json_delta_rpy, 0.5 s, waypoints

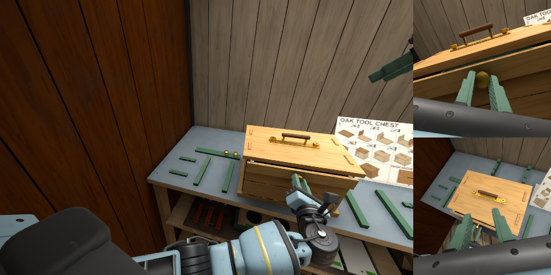R 663 -103 532, 46 51 -72, 75 -67 0, 34. L 632 -23 189, 96 28 2, 25 -83 -50, 25. Base. Head 30 31. Camera 125 46 599, 74 44 -51, 51 -86 0

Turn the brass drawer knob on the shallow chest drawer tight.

{"right": {"position": {"x": -0.1, "y": -0.1, "z": 0.3}}, "left": {"position": {"x": 5.0, "y": 1.5, "z": 1.1}, "grip": 0.00}, "base": {"forward": -0.1, "left": 0.1, "turn_left": 0.0}, "head": {"pan": -0.1, "tilt": 0.0}}
